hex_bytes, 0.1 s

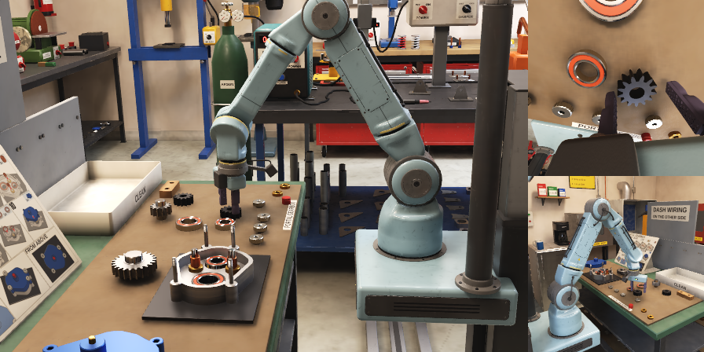R -86 523 1428, -1 100 0, -45 0 89, 63. Base. Camera 563, -1 30 95, 100 3 0

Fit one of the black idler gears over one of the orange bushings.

803809818800800800205800800800
